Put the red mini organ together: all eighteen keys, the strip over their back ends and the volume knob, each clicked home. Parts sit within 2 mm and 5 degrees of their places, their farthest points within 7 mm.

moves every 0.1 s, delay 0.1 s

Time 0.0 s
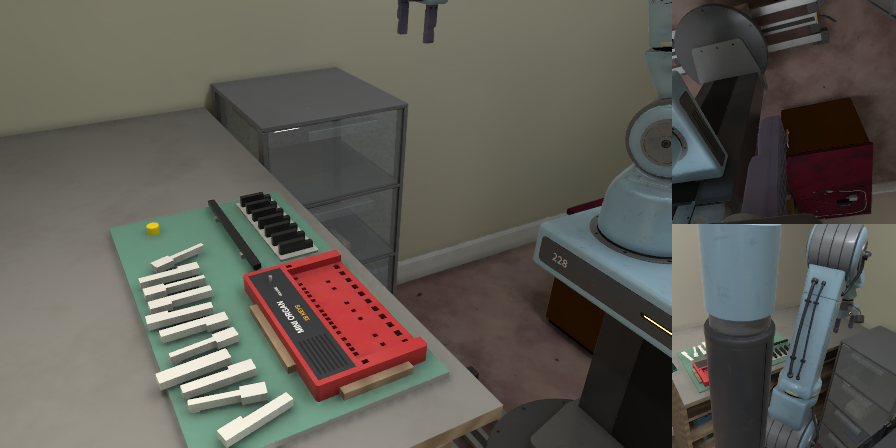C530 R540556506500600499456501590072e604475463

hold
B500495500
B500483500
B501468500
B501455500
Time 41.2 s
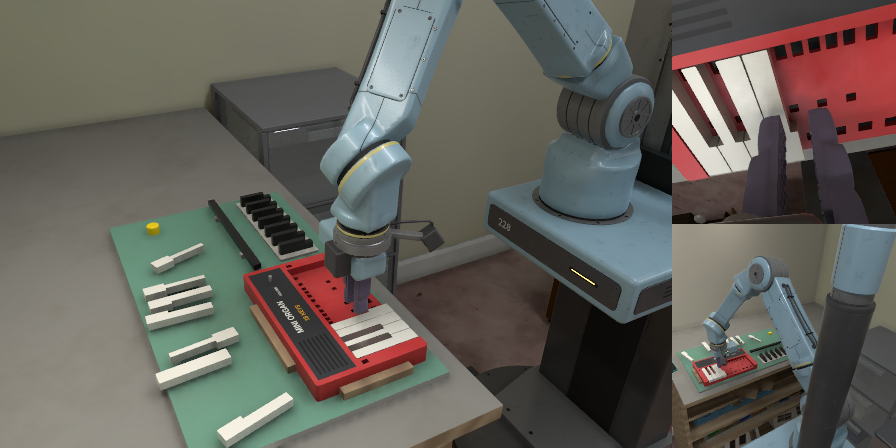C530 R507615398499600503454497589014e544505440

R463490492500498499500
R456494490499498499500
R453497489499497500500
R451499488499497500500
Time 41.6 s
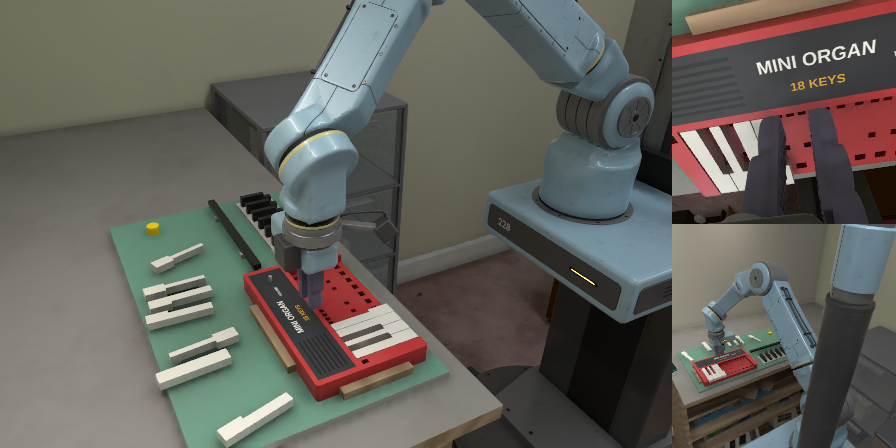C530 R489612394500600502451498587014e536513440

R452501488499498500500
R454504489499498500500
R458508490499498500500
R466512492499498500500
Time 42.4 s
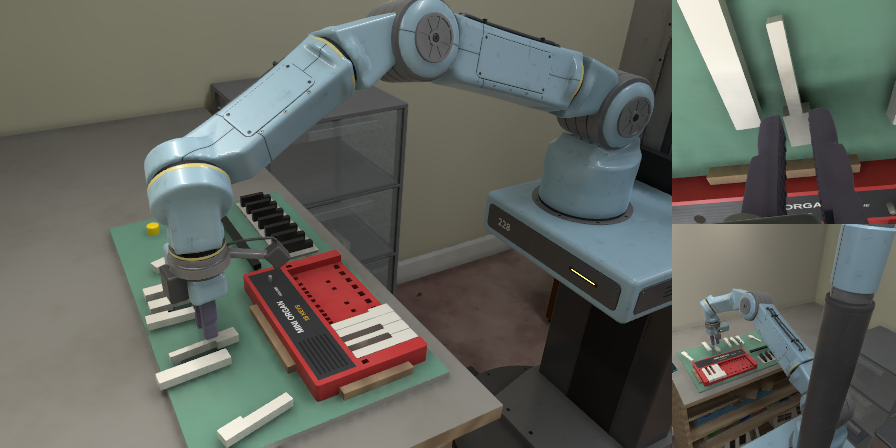C530 R462620388501600500447501585014e524540434

hold
hold
hold
R500504500
R500507500
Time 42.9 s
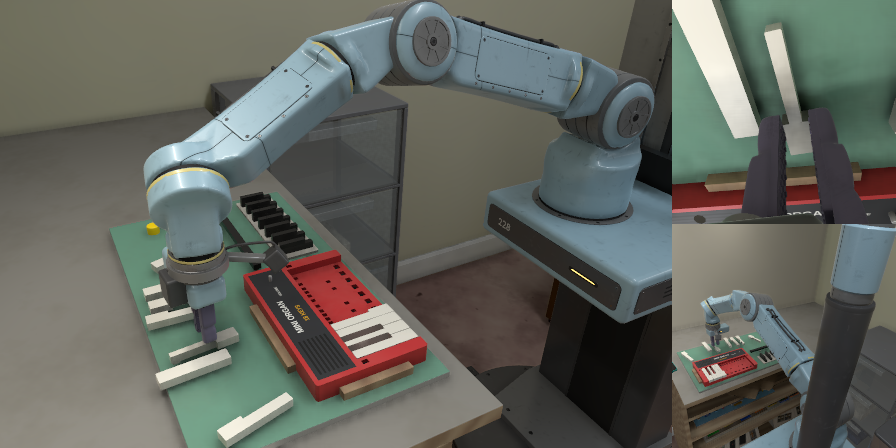C530 R462620388501600499447501585014e523541434

R500508500
R499506501
hold
R499501501
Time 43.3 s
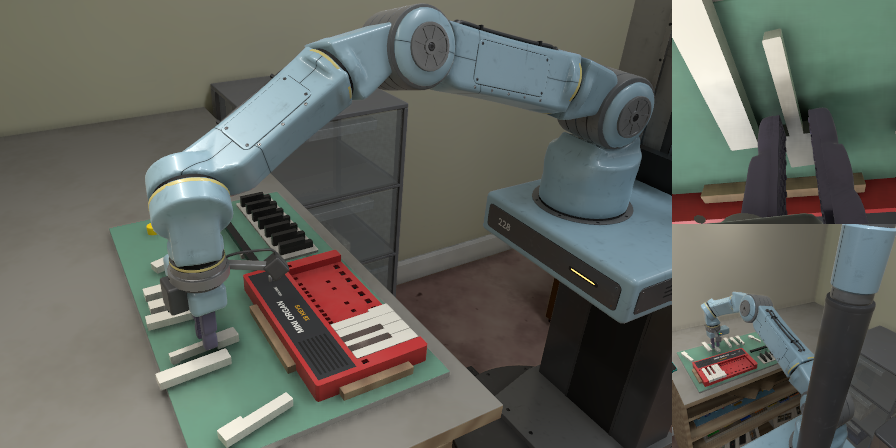C530 R462623388501600499448501585014e523542434

hold
R500500500500500500486
hold
hold
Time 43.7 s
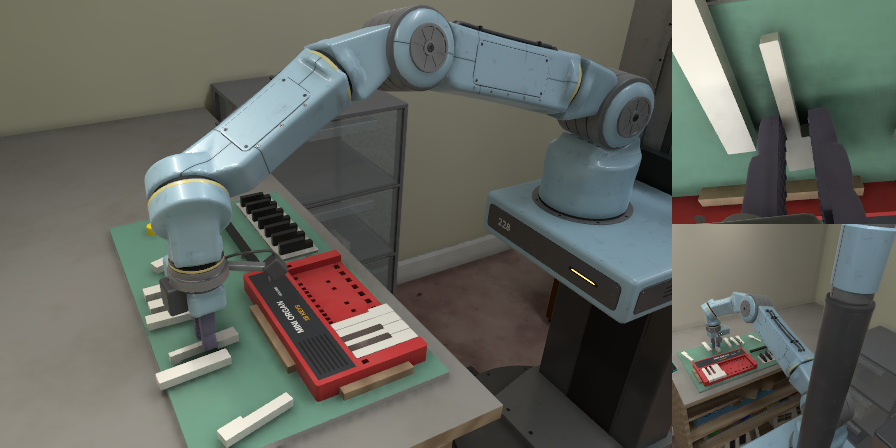C530 R462623388501600499448501585008e523542434

hold
hold
hold
R500496500
R500492500
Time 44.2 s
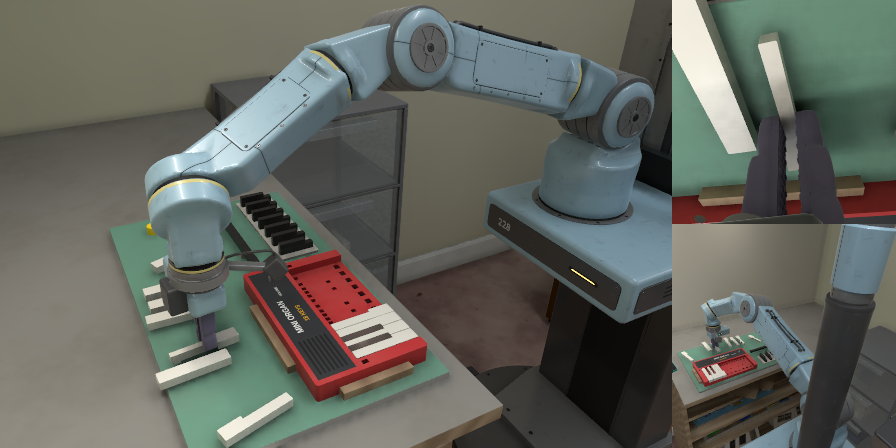C530 R462623388501600499448501585007e523542434

R502487501
R507483502
R518481506
R530482509500501500500e513460514
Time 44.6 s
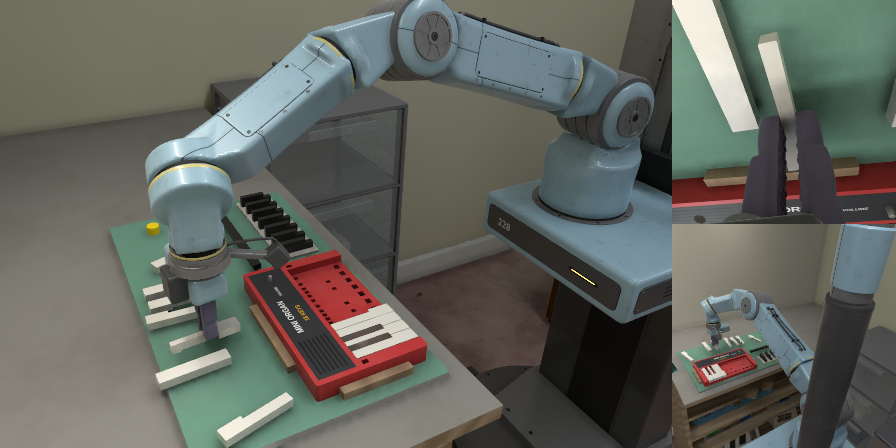C530 R464617389501600499447501585007e525534436

R541487512500503500500e517455517
R548491515501503500500
R551495516501502500500
R553498516500502499500
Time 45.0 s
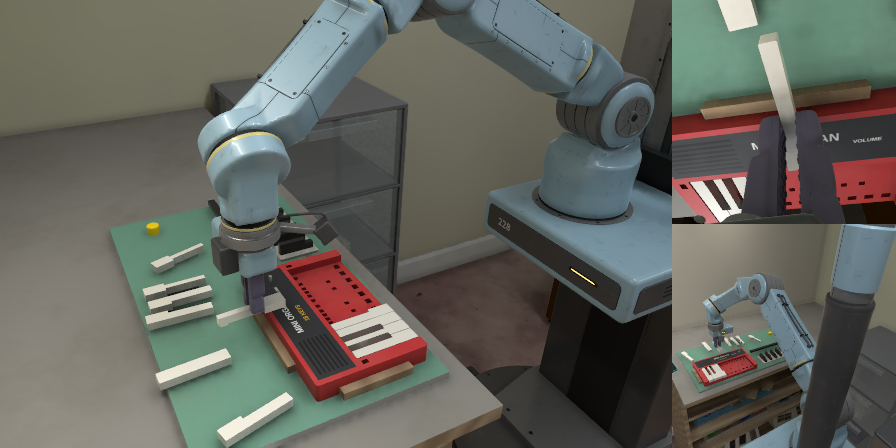C530 R482612394500600500450500587007e534515442

R552500515500503499500
R547501514
R538506511500502500500
R527511509
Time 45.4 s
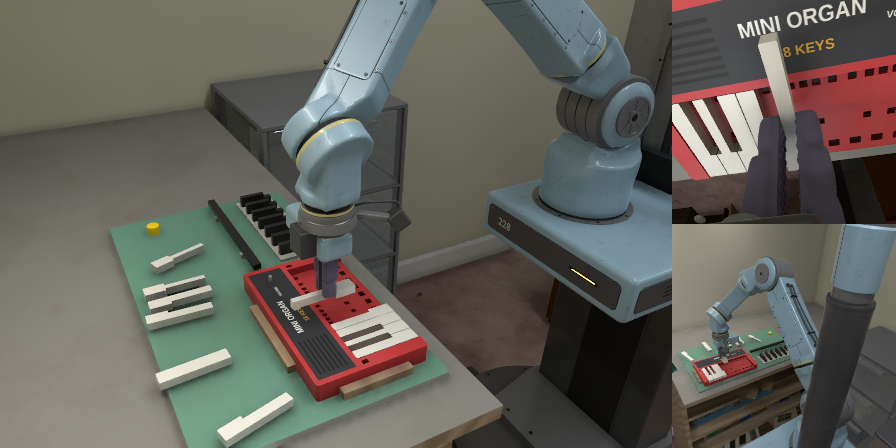C530 R503612400500600500453500588007e544503444

R516513505
R508512502501500499500
R503507501
hold
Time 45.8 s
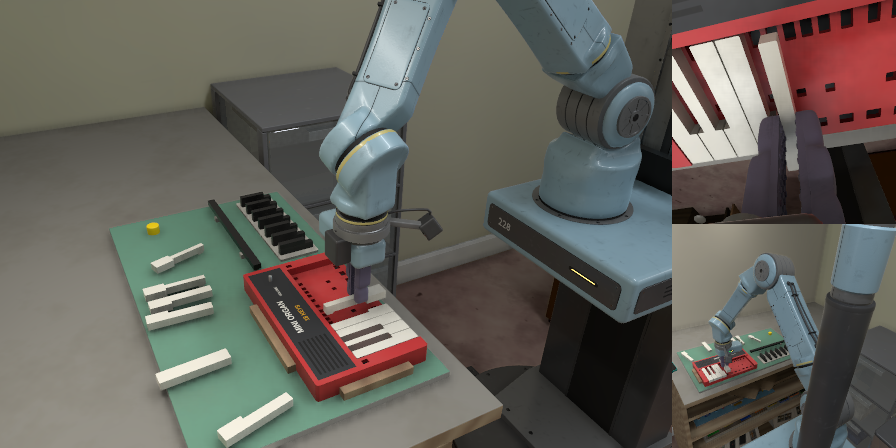C530 R510617402501600500454500589007e544504443

hold
hold
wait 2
R499502499
R499503499500501500500
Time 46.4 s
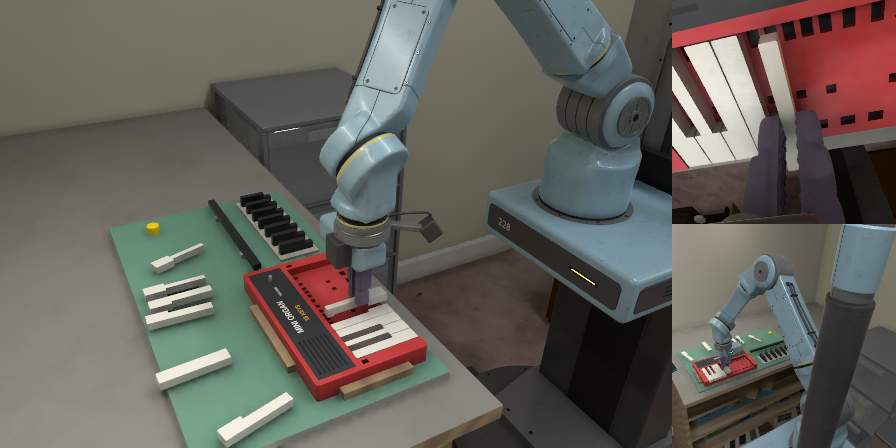C530 R509617402501600500454500589007e544504443

R500505499
R500506500
R500506500
R500505500
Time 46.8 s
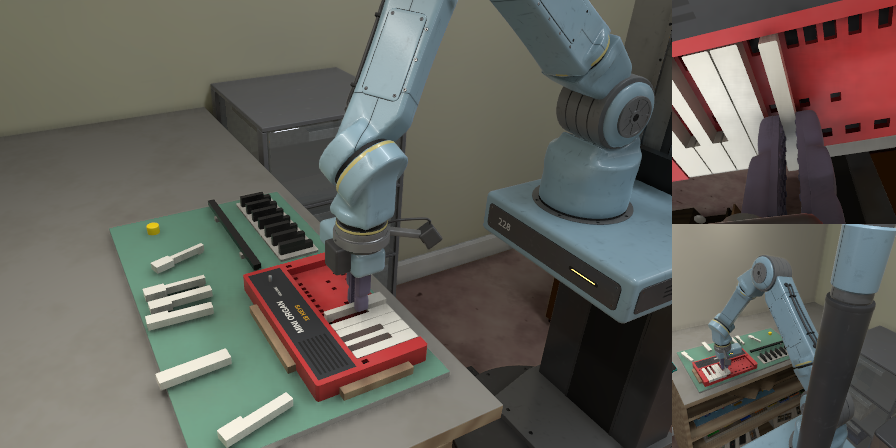C530 R509619402501600500455500589007e543505442

hold
hold
hold
R500500500500500500510
R500500500500500500507
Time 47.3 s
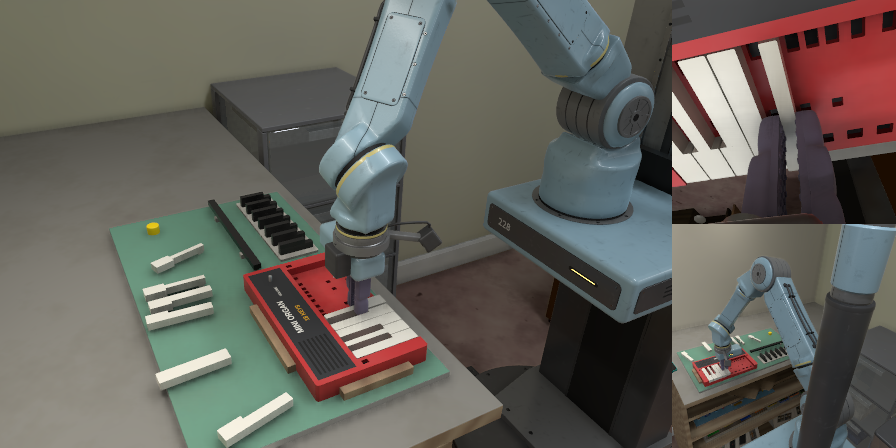C530 R509620402501600500455500589008e543505442

hold
hold
R500498500
R500495500
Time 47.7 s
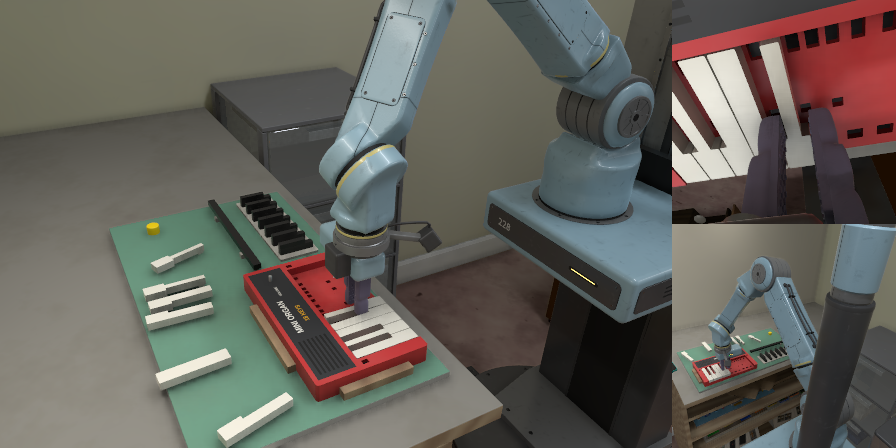C530 R509620402501600500455500589014e543505442

R500493500
R499494500
R497496502501500501500
R493499505502500502500
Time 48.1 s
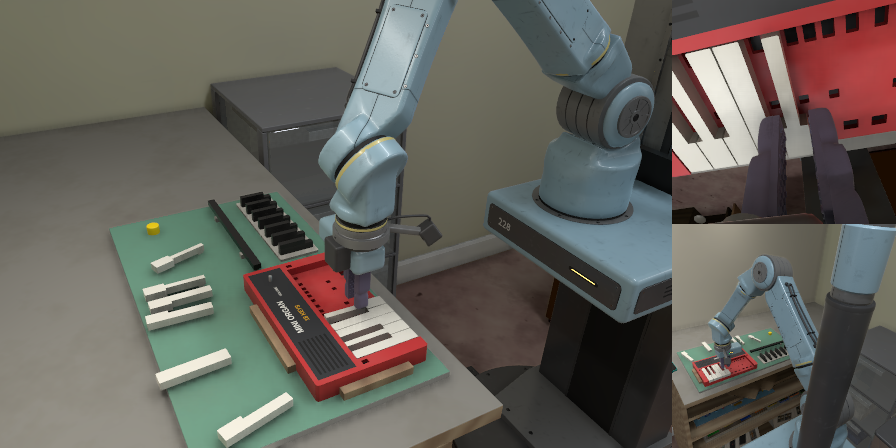C530 R509617402500600501455499589014e544504442

R494503505502500501500
R497507502
R500509500
R501509499
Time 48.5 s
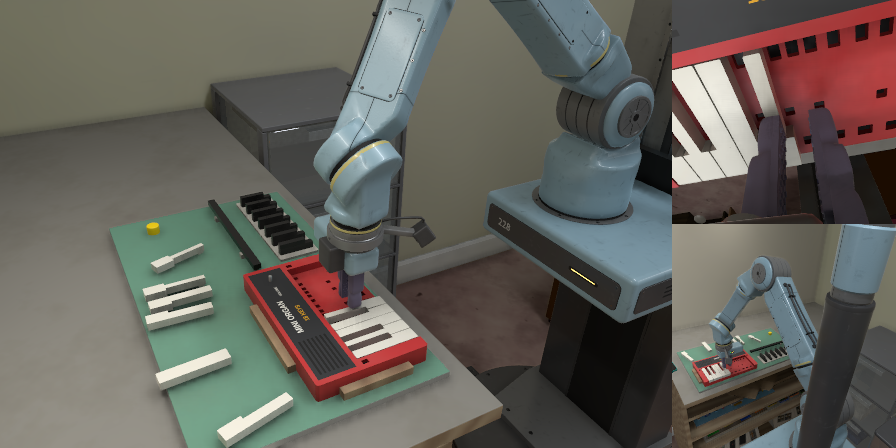C530 R507619404499600503455498589014e543505442

R500507500
R500507500
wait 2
R500500500
R499492500
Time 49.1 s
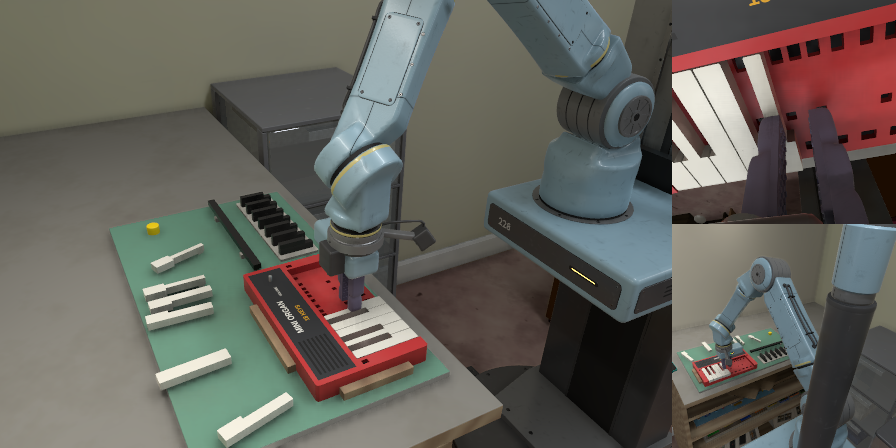C530 R507620403499600502455498589014e543506441

R494486502
R487484504
R473487507
R463489510
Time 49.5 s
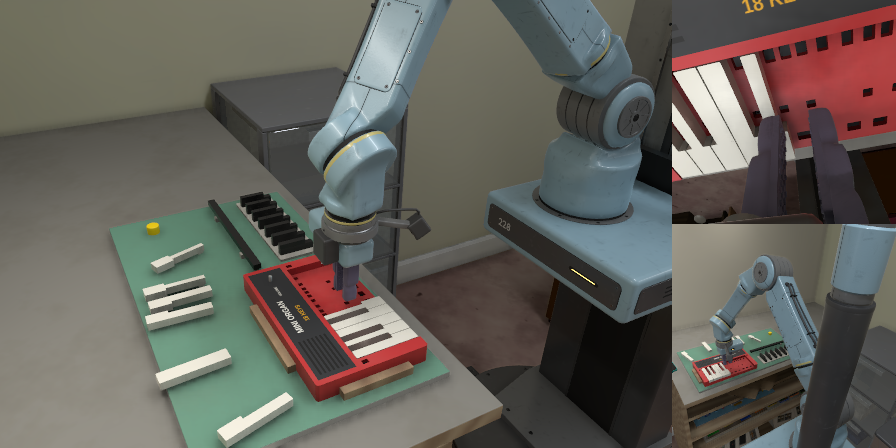C530 R503615405499600502455498589014e542504445

R454493513
R452498513499500500500e476520515
R450500513
R448500514499500500500
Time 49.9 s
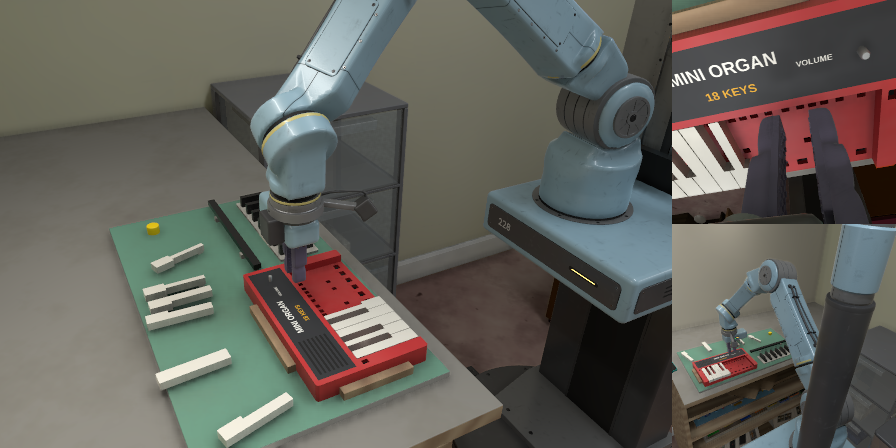C530 R483612410500600502455498589014e533512450

R451500513
R450501514499500500500
R452505513
R456509512499500500500
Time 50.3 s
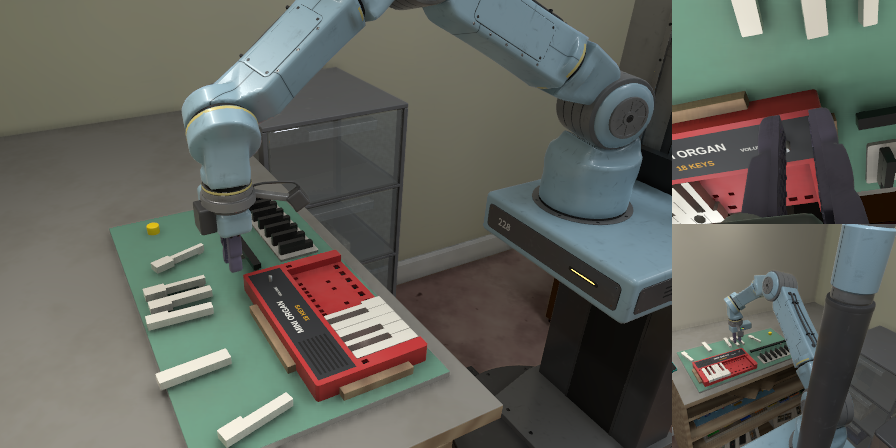C530 R461612416500600500455500589014e523526453

R465512508499500500500
R475514506
R486513503
R493510502
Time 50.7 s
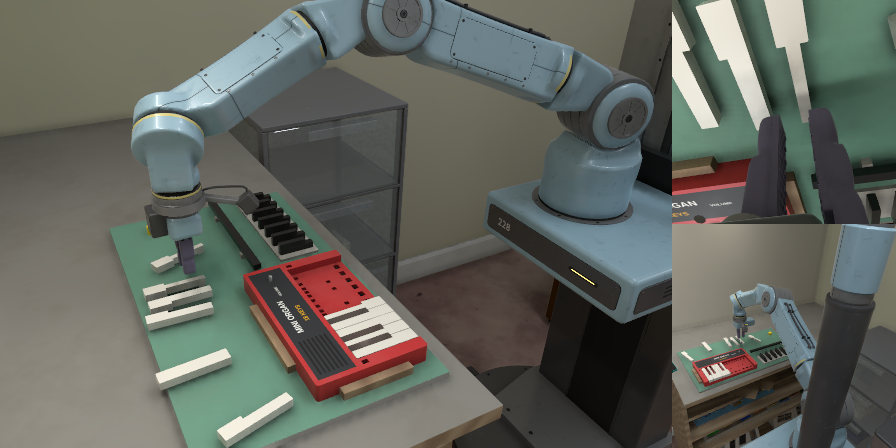C530 R448618420501600499455501589014e517539452

R498505501
R500502500
hold
hold
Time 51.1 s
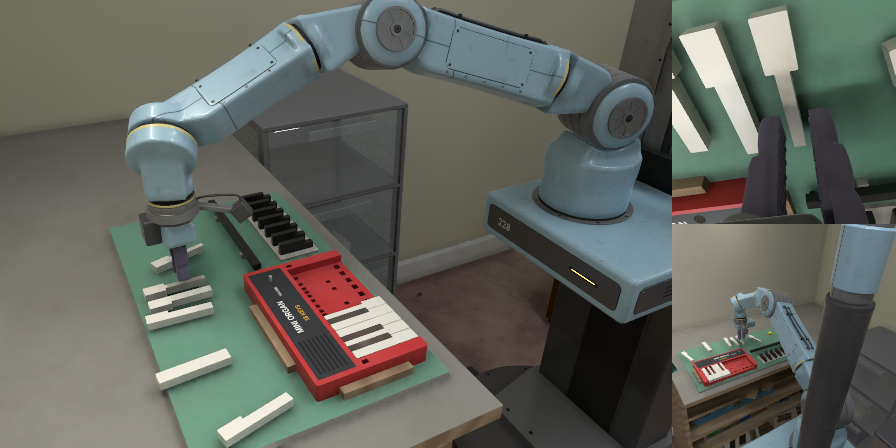C530 R447620420500600499455501589014e517540452

hold
R500504500
R500508500
R500508500500500499500
R499505500
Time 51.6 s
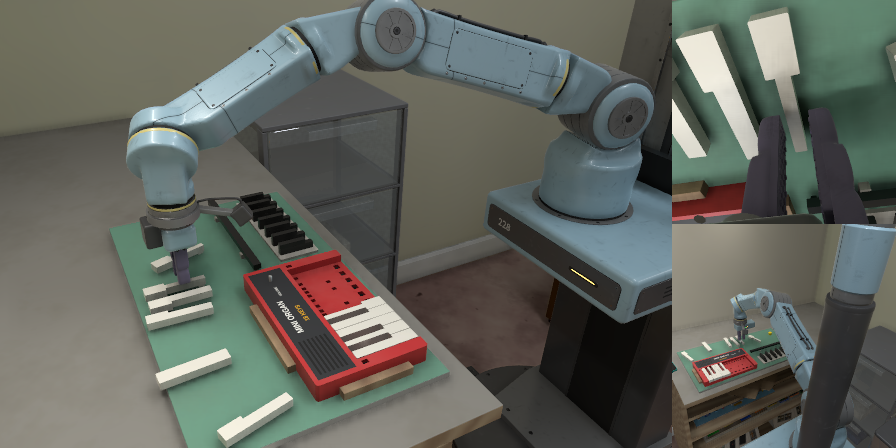C530 R447622420500600499455501589014e516542452

R499503501
hold
hold
R500500500500500500486
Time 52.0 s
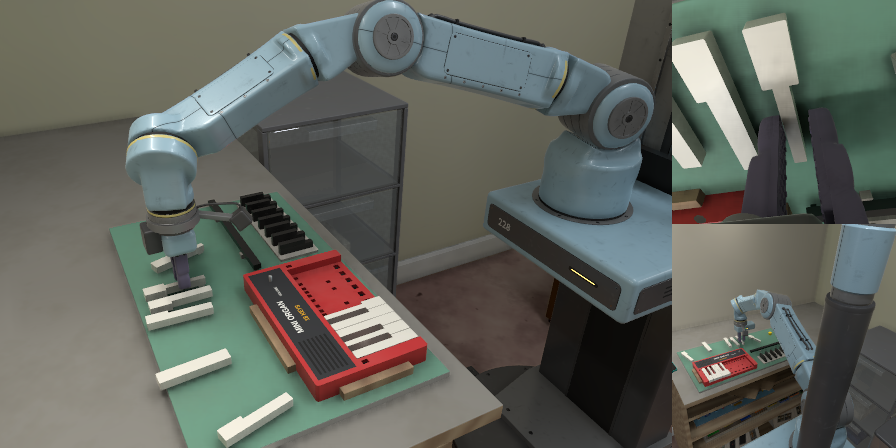C530 R447623420501600499455501589014e516543452

hold
hold
hold
hold
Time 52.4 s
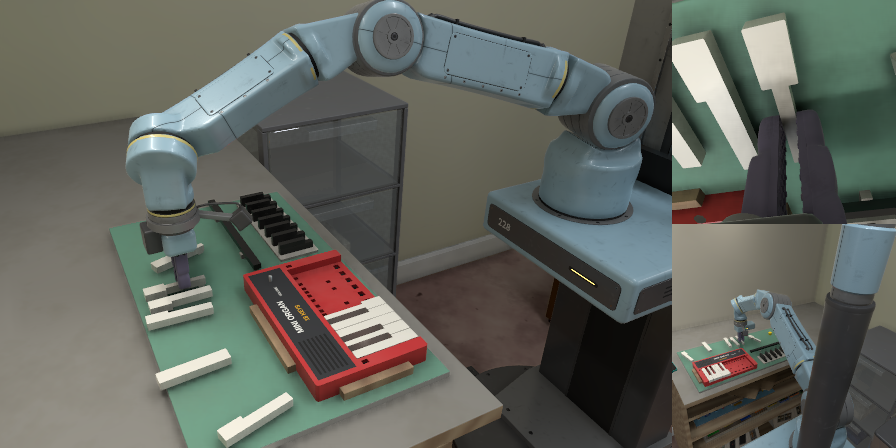C530 R447623420501600499455501589007e516543452

hold
R500496500
R500492500
R501486500500503500500
R504483499500507500500
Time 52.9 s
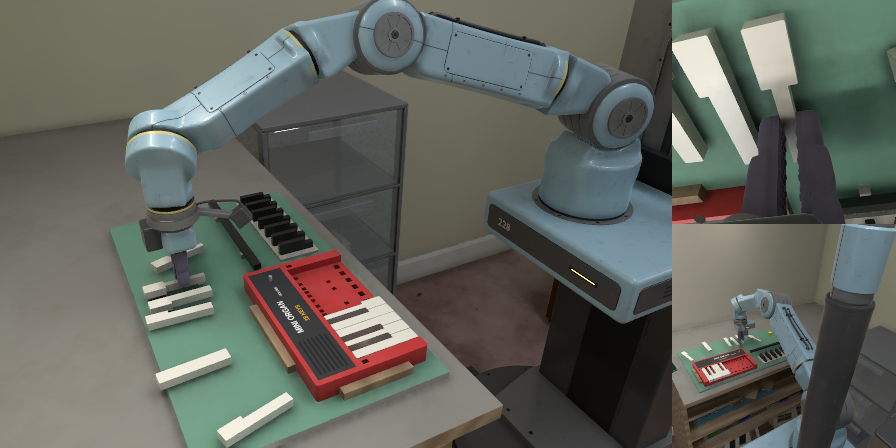C530 R447621420501600499455501589007e517541452

R512481497500519500500
R521483495500532500500
R526487493500540500500e519467489
R528491493500544500500e521469485
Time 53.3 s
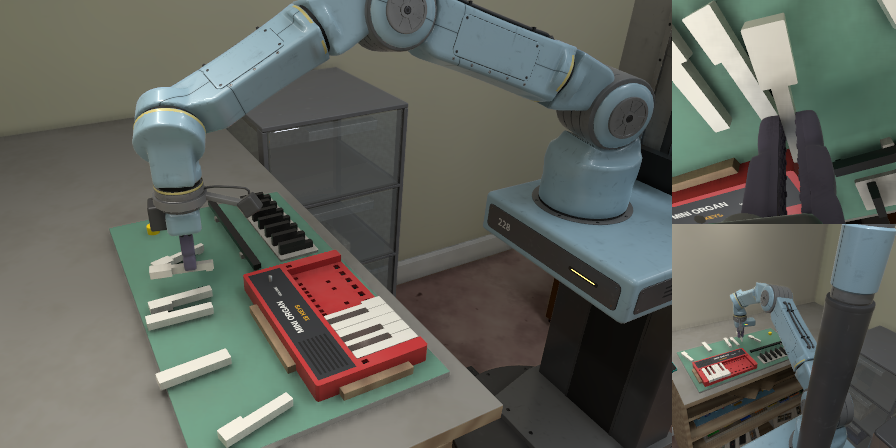C530 R453613419501600499490501599007e523528450

R529495493500547500500
R530497493500549500500
R530499493499549499500
R531500492499550499500
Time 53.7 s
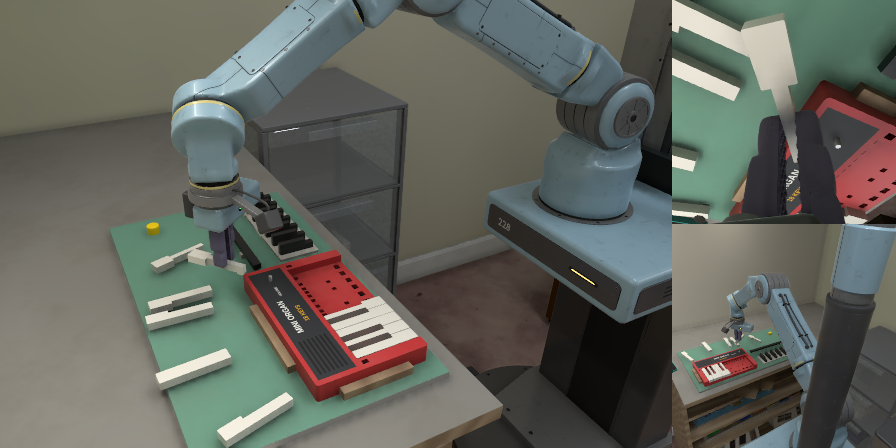C530 R466611415500600499557501582007e532517443

R531500492500551499500
R532500492500551499500
R532500492500552500500
R533500492500554500500
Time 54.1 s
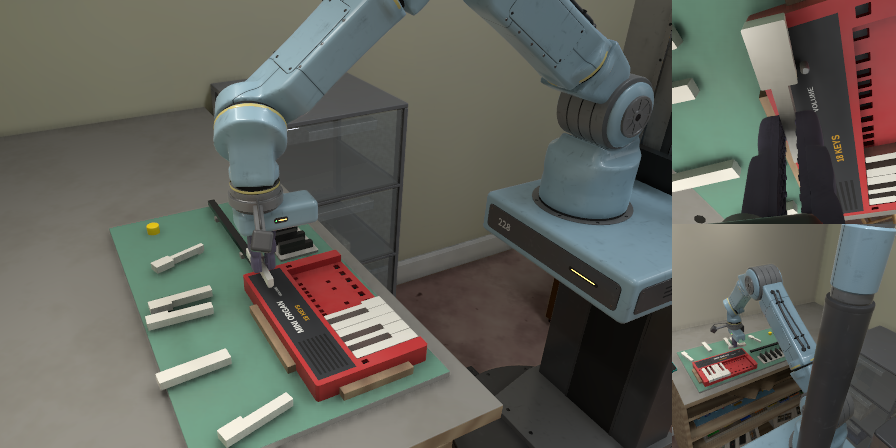C530 R480612412501600499598500520007e543510433

R534499491500555499500
R534499492500554499500
R533500492500552499500
R528504493500545500500
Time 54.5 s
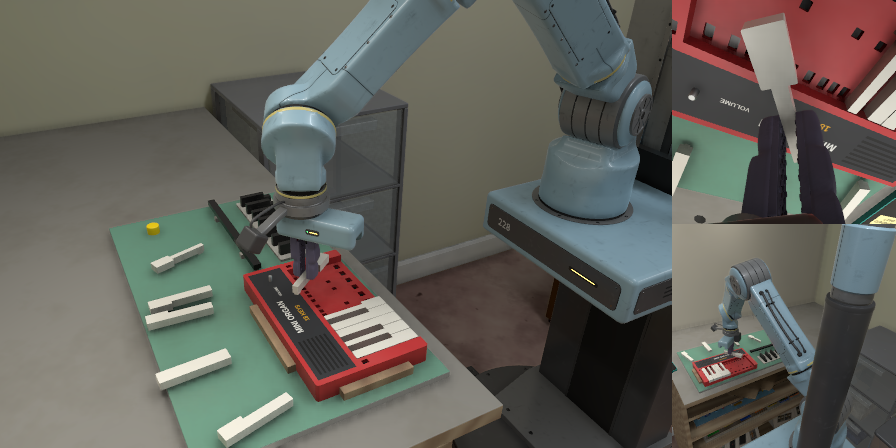C530 R494611408500600499582499442007e556506423

R521509494500535500500
R513512496500523500500
R507512499500512500500
R503509500500504500500
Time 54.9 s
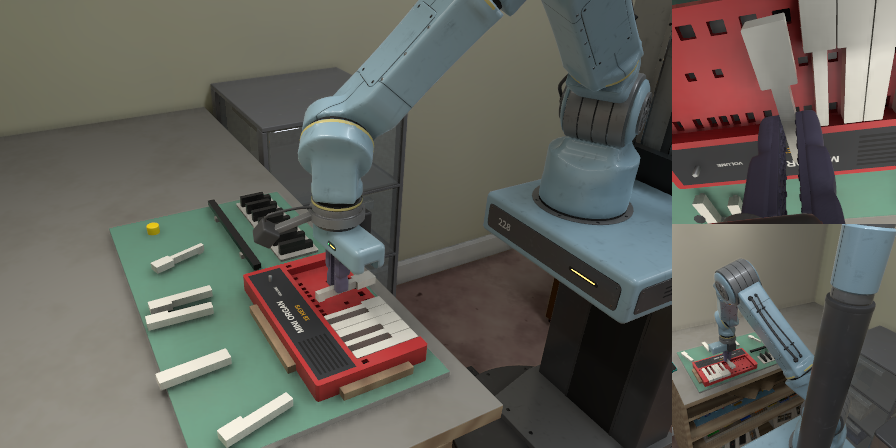C530 R502615406500600499547499412007e561507416

hold
hold
R500500500500500500500
hold
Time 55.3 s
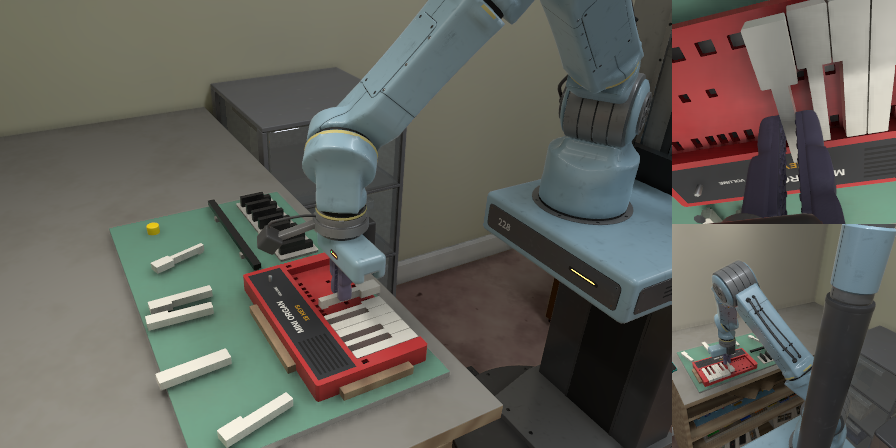C530 R503617406500600499545499411007e561508416

hold
R499501500501500500500
R499504500
R499507500
R500508500
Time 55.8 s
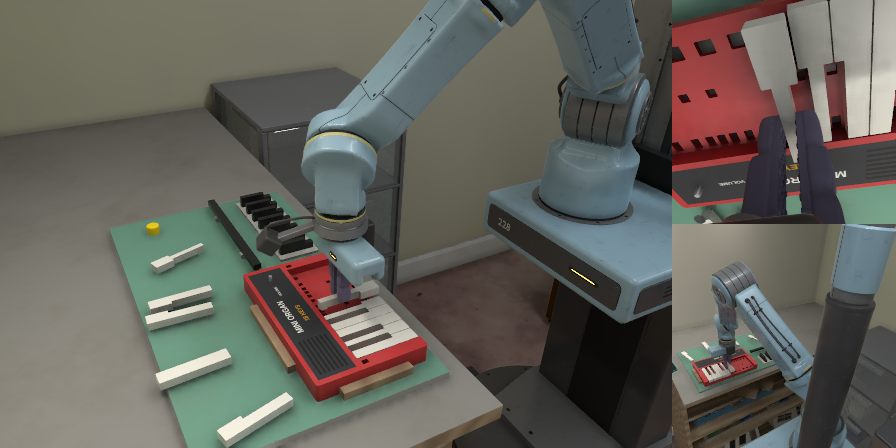C530 R503618406500600500545500411007e560509415

R500506500
R500503500
R500501500
hold
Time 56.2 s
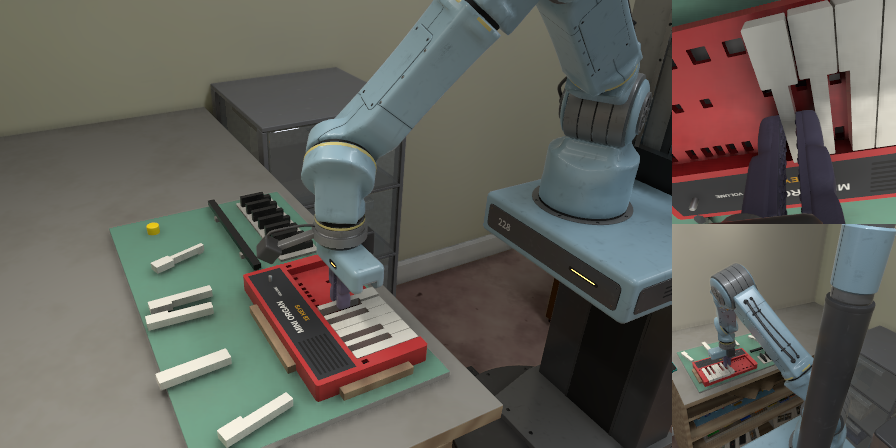C530 R503620406500600500545500411007e559510415

hold
hold
R500500500500500500510
R500500500500500500507
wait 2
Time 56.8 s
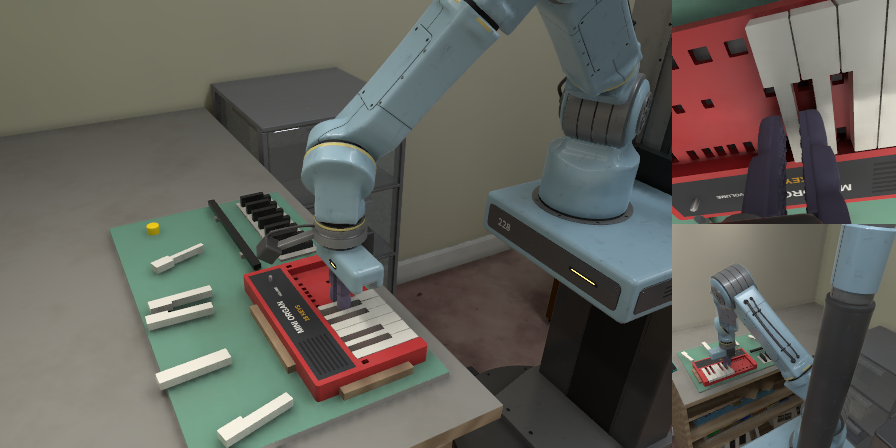C530 R502620406500600500545500411014e559510415

R500498500e499497504
R499495500
R500493501
R501494500
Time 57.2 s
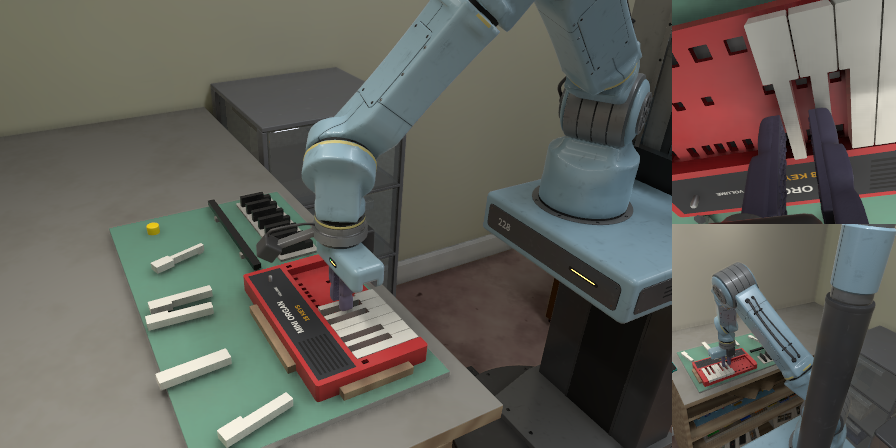C530 R502619406500600500545500411014e559509416

R505497499499500500500
R511500498497500498500
R512503498497500498500
R505506499
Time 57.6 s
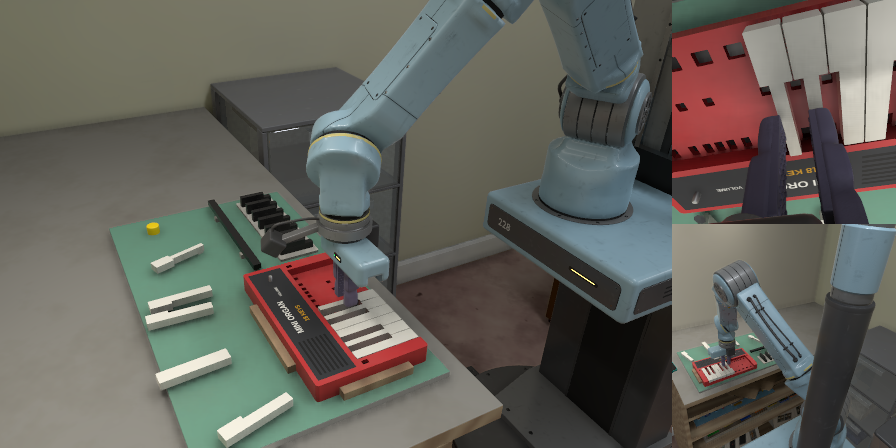C530 R506618406502600497545497411014e560507418

R500509499
R499510500
R500507501
R500507501
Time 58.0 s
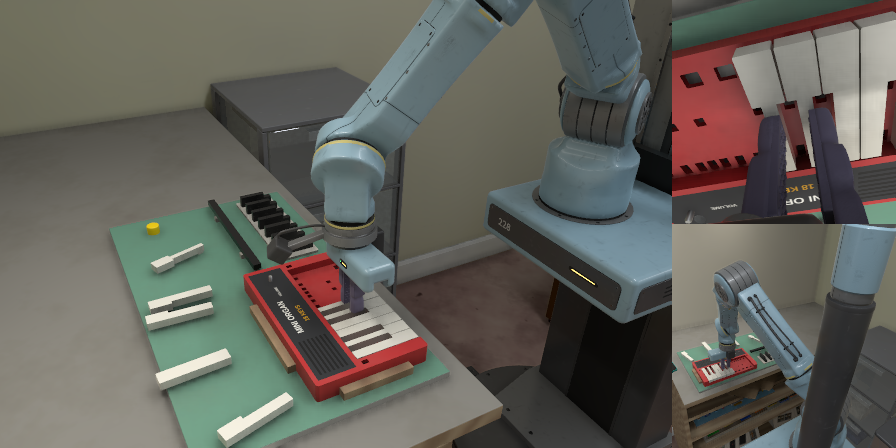C530 R506620405502600497545496411014e559508417

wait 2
R500500500500500499504
R499493500
R496486495500499500500
R493484487500498501500
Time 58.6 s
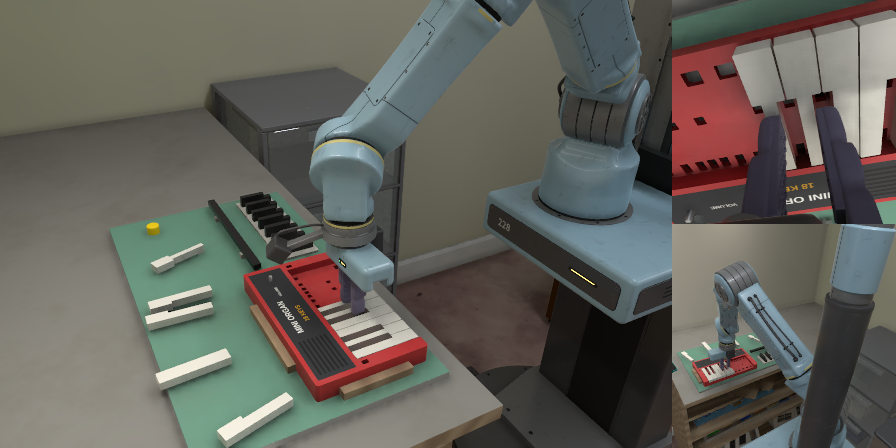C530 R506619406502600497545496411018e560508417

R485486474500496501500
R478489465501495500500
R474494459501494500500
R472497454501493501500
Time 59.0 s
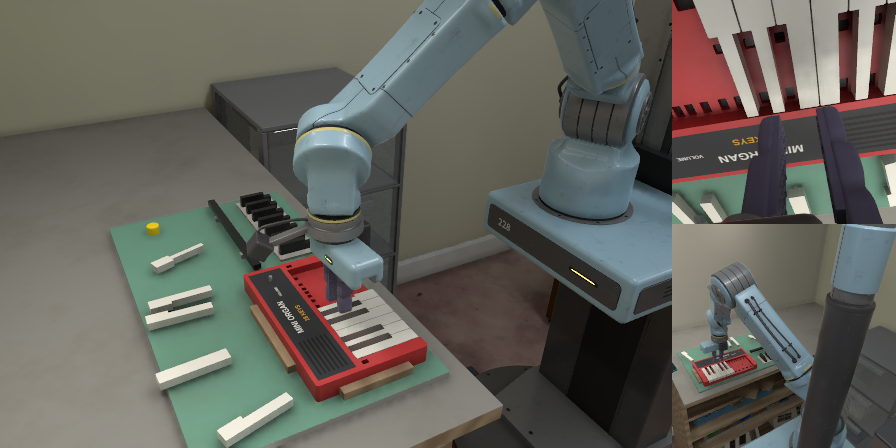C530 R498613393502600498551497414018e559513412

R472499453501493501500
R472500454501493501500
R473504457500493501500
R476508461500494501500
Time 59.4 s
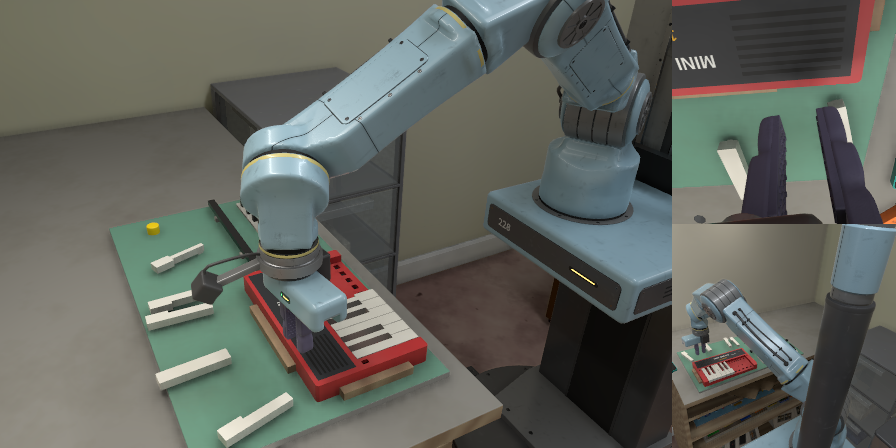C530 R486612373501600499560499420018e552529405

R480511469500495501500
R485514476500496500500
R491513485500498500500
R495512493
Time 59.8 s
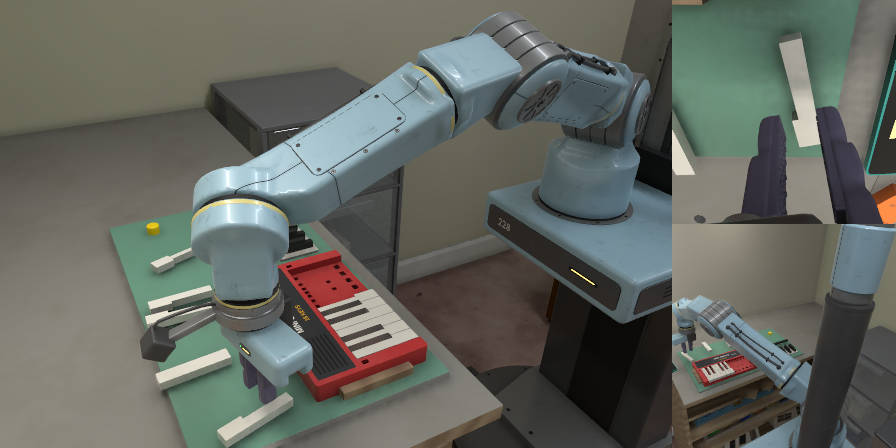C530 R478618361501600500565499424018e545546403

R498507498500499501500
hold
hold
hold
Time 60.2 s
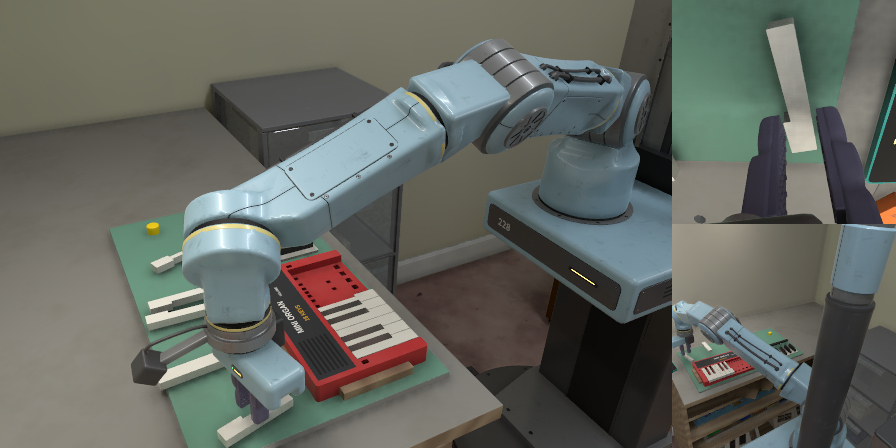C530 R478620360500600500566500424018e544548403

R501504500
R501508500499500499500
R501509499
R500507499
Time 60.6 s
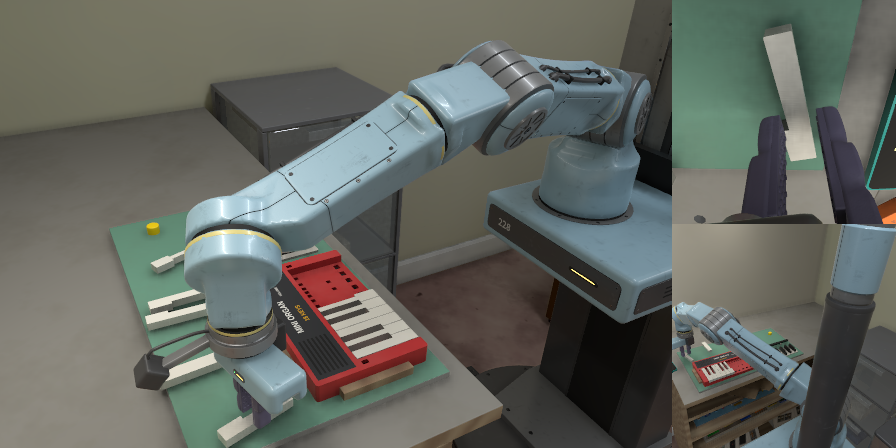C530 R478623360501600499565499424018e544549403

hold
hold
R501500500
R501500500500500500482
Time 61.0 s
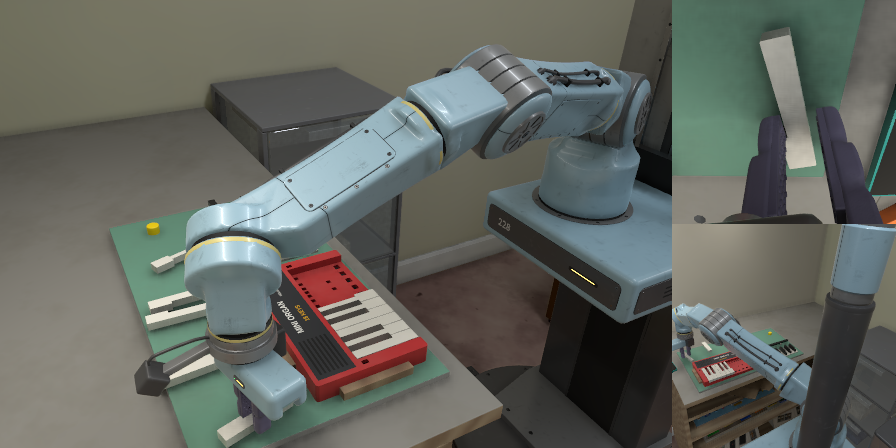C530 R478623360501600499566499424018e544549402

hold
hold
hold
hold
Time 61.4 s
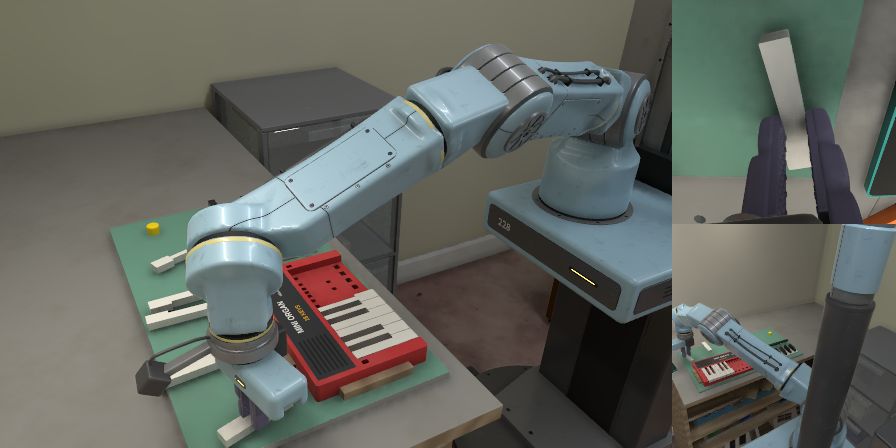C530 R478623360501600499566499424012e544549402

hold
R500497500
R500492500
R501486501500498500500
R502483504500494500500
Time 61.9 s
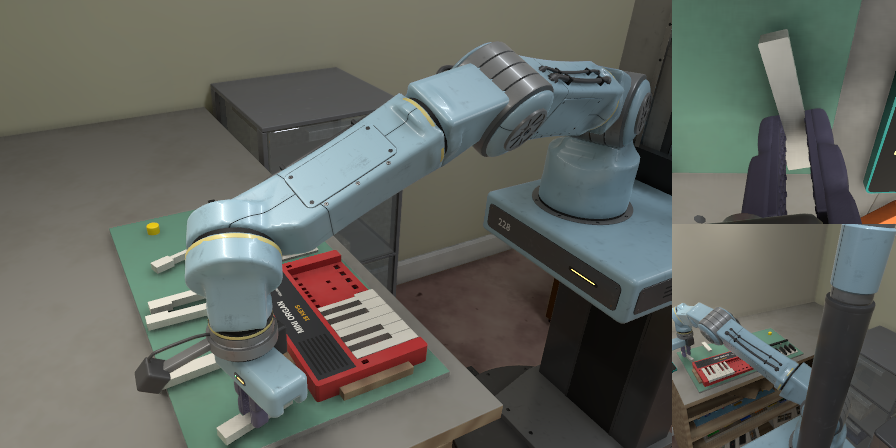C530 R478621360501600499566499425012e544547403

R505481511500482500500
R509483519500470500500
R514486527500458500500
R516490532500450500500e505455523
